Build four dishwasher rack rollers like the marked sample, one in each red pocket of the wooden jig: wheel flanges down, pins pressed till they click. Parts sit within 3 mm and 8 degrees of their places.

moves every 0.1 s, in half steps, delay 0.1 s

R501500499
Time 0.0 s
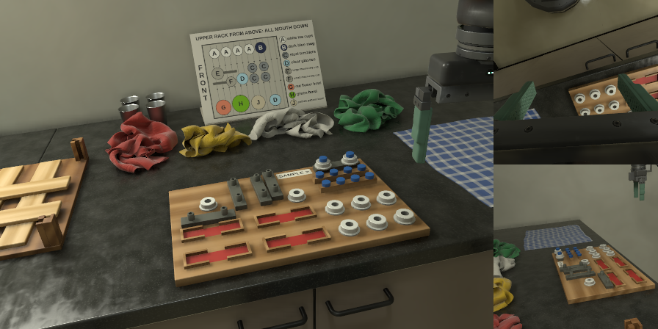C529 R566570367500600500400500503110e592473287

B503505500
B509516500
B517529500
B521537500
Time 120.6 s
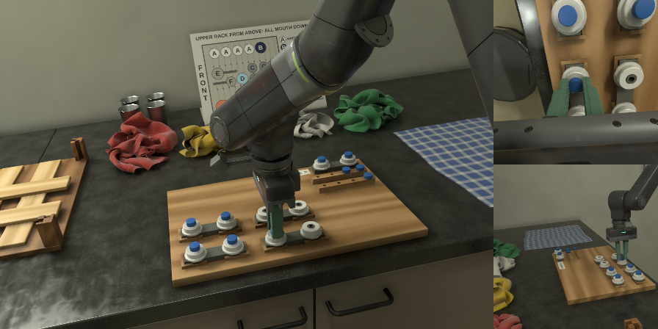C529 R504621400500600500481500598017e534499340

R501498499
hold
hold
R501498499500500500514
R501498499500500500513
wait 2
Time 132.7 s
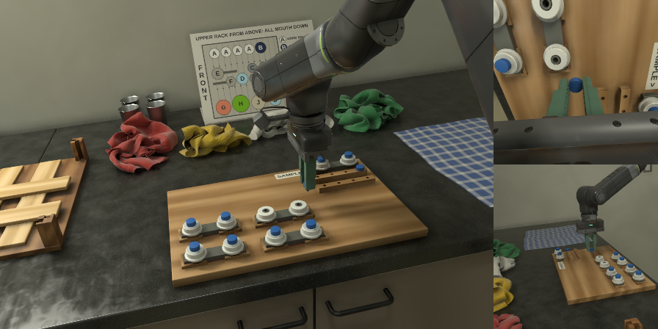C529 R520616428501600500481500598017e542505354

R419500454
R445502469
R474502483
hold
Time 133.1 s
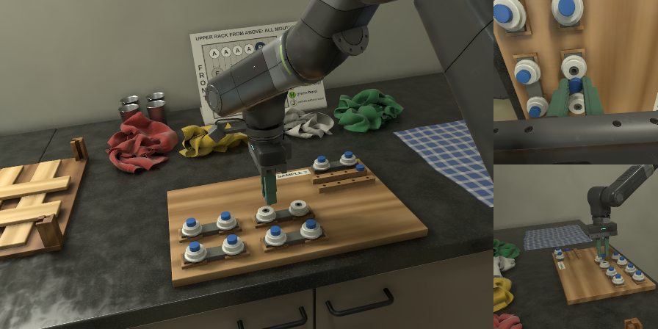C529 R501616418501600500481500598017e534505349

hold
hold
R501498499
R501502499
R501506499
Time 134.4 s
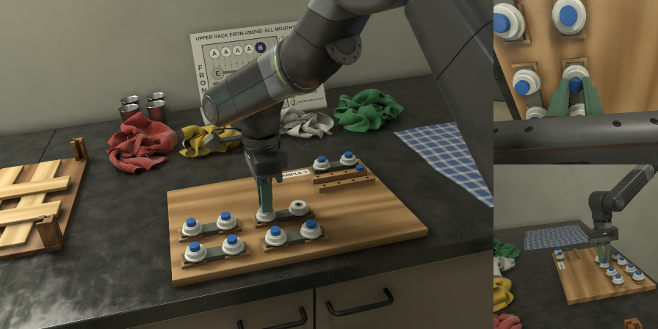C529 R500620418500600500481500598017e532507350

R501516499
R501510499
R501500499
R501498499
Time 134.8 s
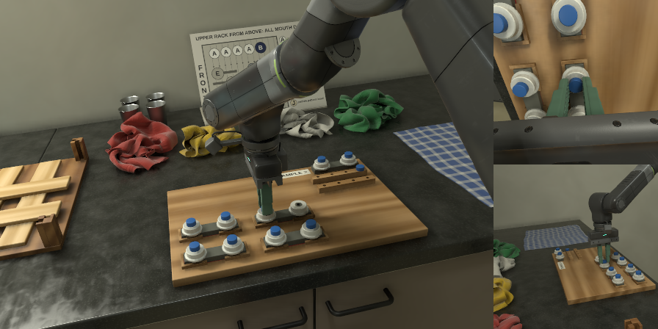C529 R500621418500600500481500598017e532508350

hold
hold
R503498497500500500514
R503498497500500500513
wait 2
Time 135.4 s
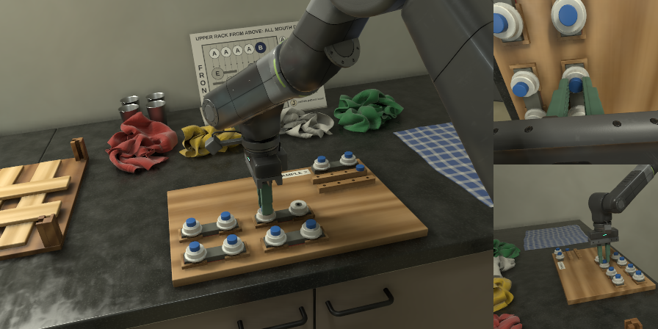C529 R500621418501600500481500598018e532508350

hold
hold
R500490497
R500474497
R510468505
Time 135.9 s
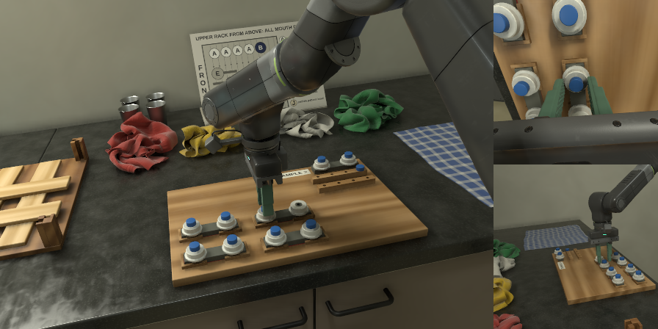C529 R500620418501600500481500598030e532507350

R530480519501498501500
R557494537500496500500
R583498557500494500500
R600498569500494500500
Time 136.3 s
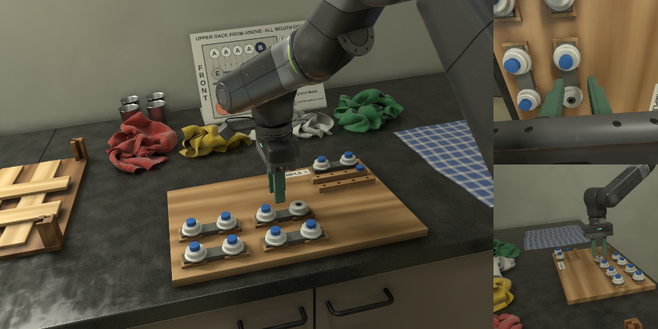C529 R509617424500600500479500598030e536506351

R608498573500494500500
R609498574500492500500
R608498573500492500500
R608500573501494499500
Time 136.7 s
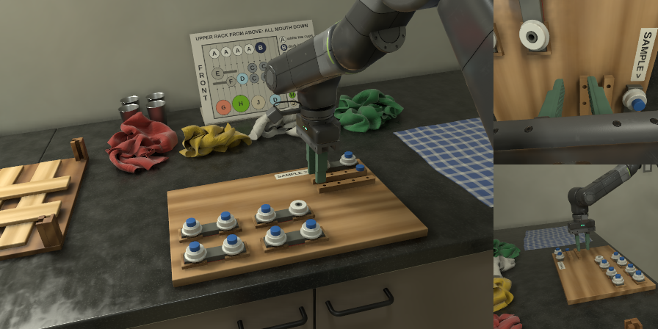C529 R532617440500600499473501596030e546509361

R608498573503494500500
R597500564500494500500
R572502548500494500500
R544504531
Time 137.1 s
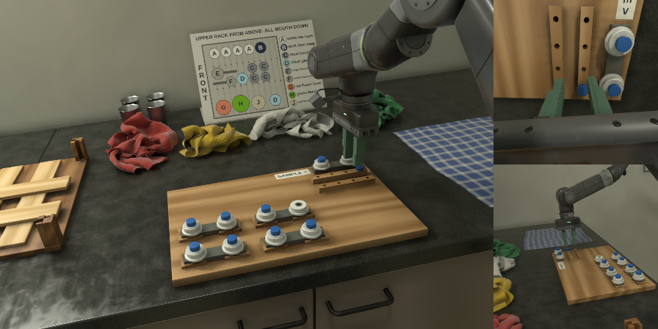C529 R553617454500600499469501595030e557516371

R521502511
hold
hold
hold
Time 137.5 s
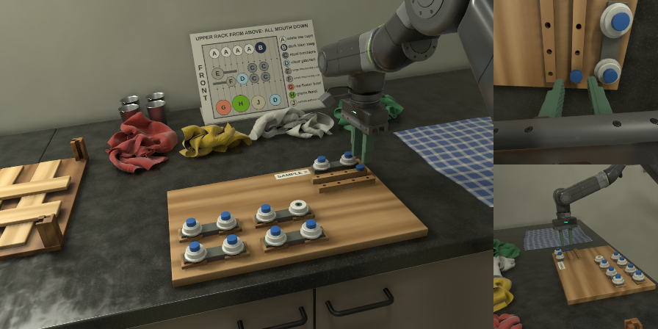C529 R557618457500600500468500595030e560519373

R500516500
R500534500
R500534497
R500520497501500499470
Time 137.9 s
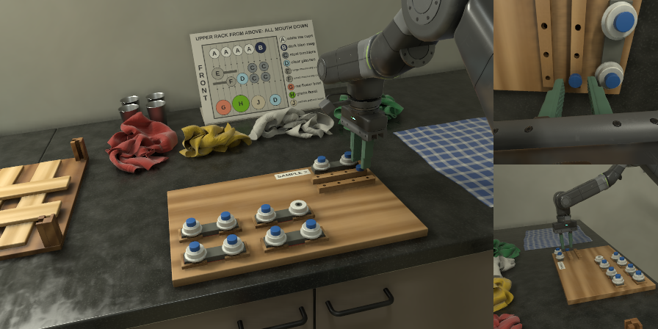C529 R557623457500600500468500595030e560521375

R500508497
hold
hold
hold
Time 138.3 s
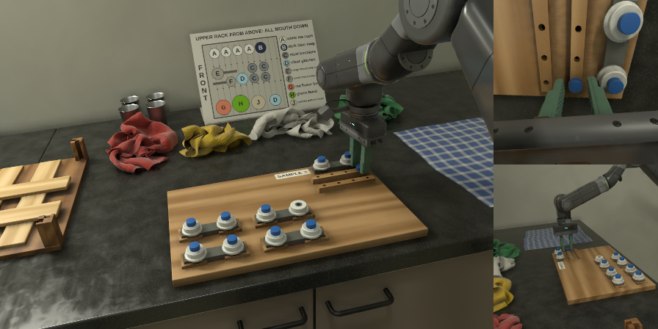C529 R557625457501600500468500595025e559522375

hold
R501494499
R501472499
R499450496
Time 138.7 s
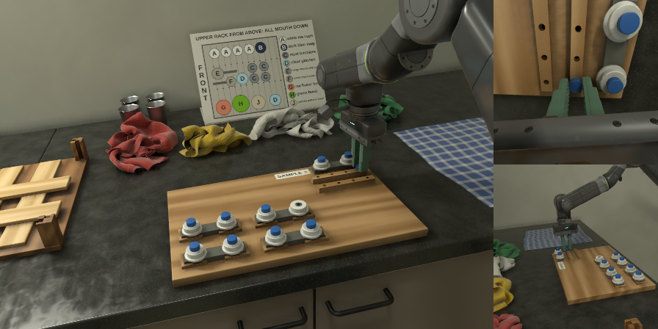C529 R557624457501600500468500595017e559522375

R485452481
R464472463
R437486441
R417494422
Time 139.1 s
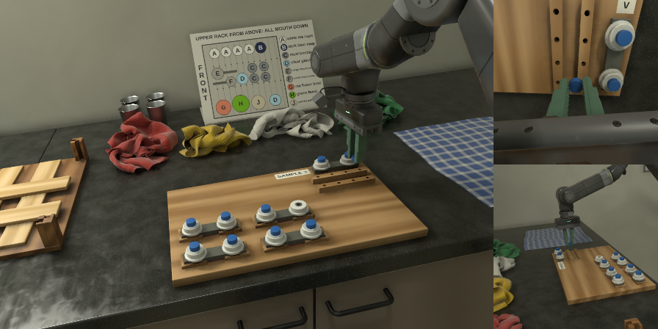C529 R551616452501600500468500595017e558516370

R407498411499500501500
R407498411
R409498413
R411498416
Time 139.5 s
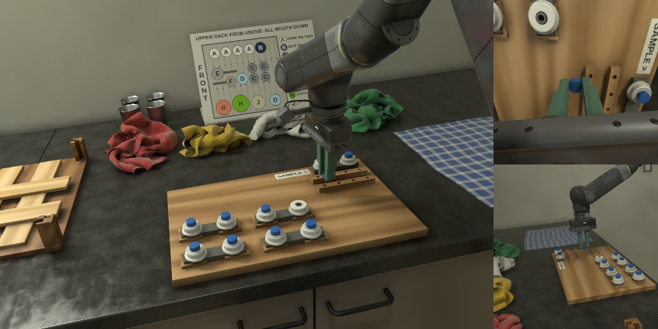C529 R531615434500600500468500595017e549507359

R429500432
R453502453
R479502476
hold
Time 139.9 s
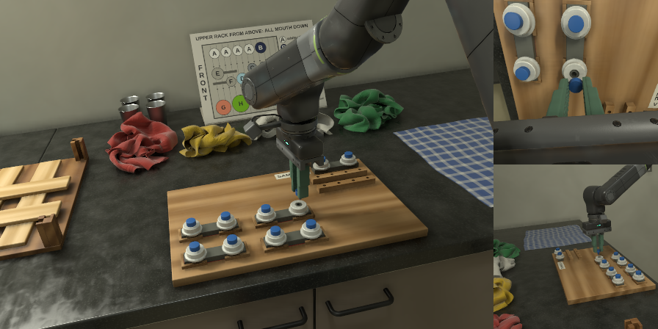C529 R517616422500600500468500595017e542503351

hold
hold
hold
R501502499
R501508499
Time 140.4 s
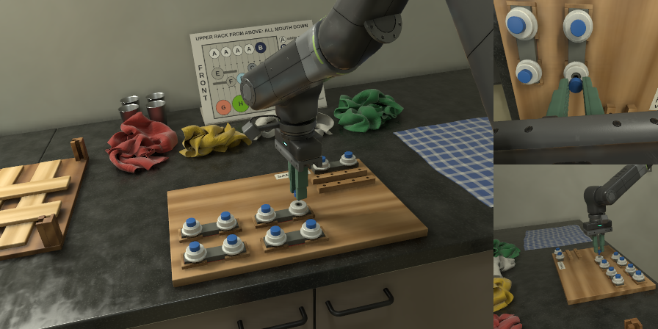C529 R517616421500600500468500595017e541502351

R501510499
R501510499
R501510499
R501510499
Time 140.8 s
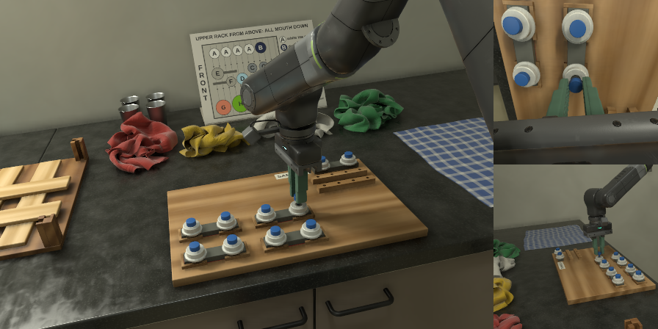C529 R517619422500600500468500595017e541504352

R501510499
R501512499
R501514499
R501516499
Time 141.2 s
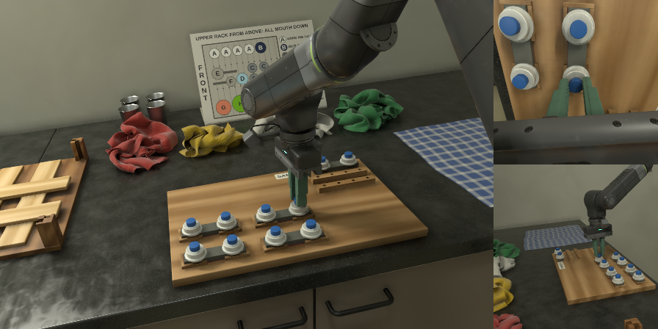C529 R517620421500600500468500595017e540504352

R501518499
R501512499
R501502499
R501498499
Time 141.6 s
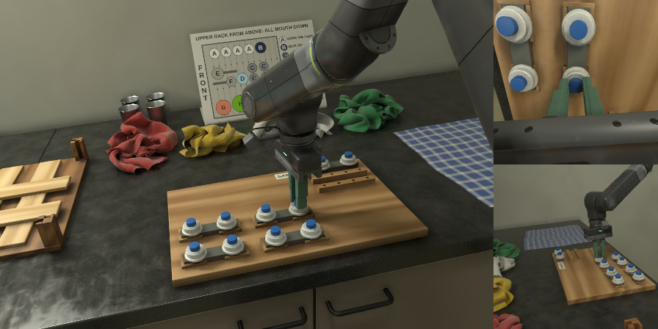C529 R517621421500600500468500595017e540505353

hold
hold
R501498499501500501515
R501498499501500501513
hold
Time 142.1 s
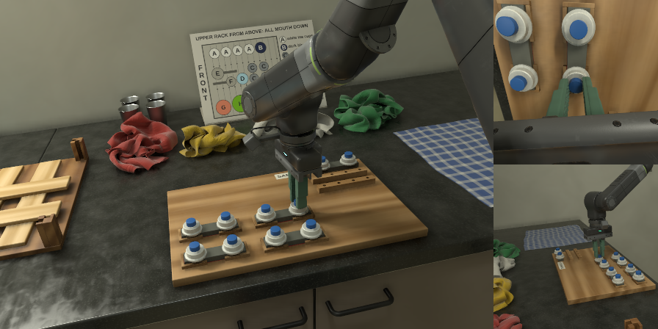C529 R517621422500600500468500595018e540505353

hold
R503492497
R503474497
R503448495500500500540
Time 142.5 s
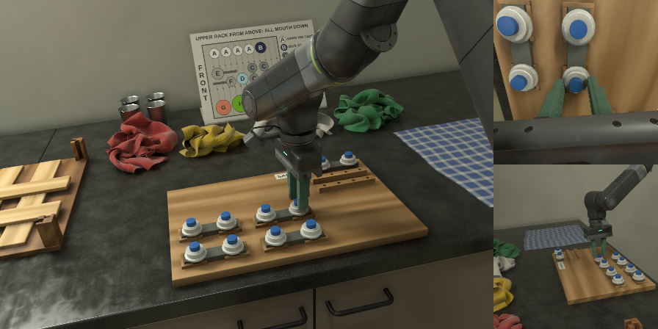C529 R517620421500600500468500595030e540505352

R508420482
R515404468
R524400455
R526408448
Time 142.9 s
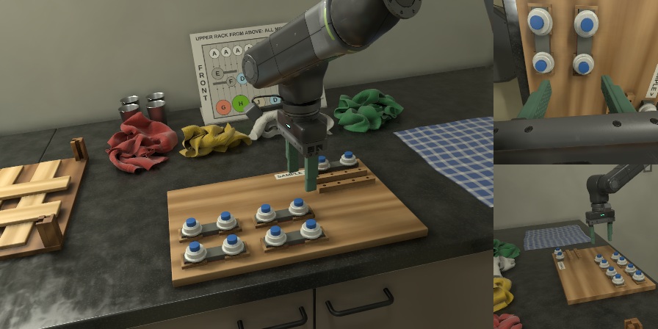C529 R519603417500600500468500595071e545496345

R524430452
R518456463
R510480481
R505494493
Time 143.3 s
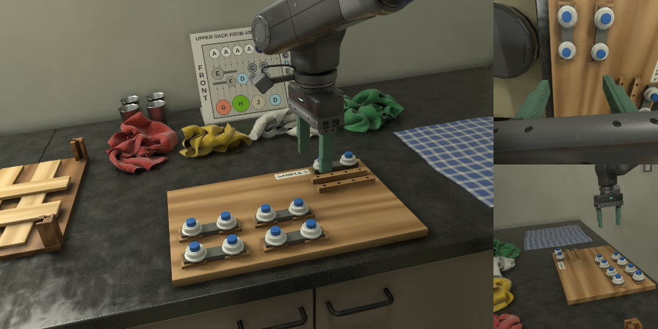C529 R523590408500600500468500595070e552487333

hold
hold
hold
hold
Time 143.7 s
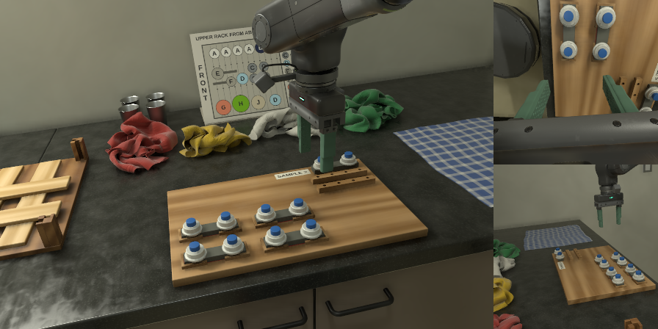C529 R523590408500600500468500595070e552487332

hold
hold
hold
hold
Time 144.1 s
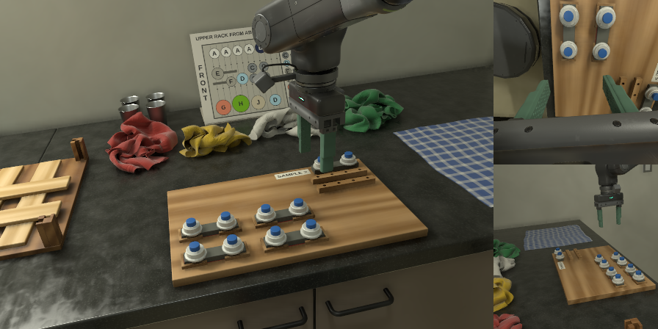C529 R523590408500600500468500595070e552487332

hold
hold
hold
hold
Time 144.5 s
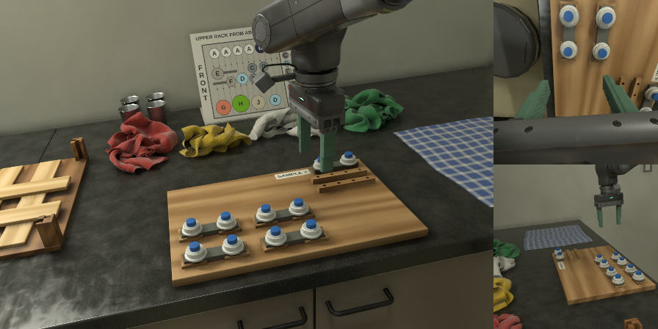C529 R523590408500600500468500595070e552487332

done
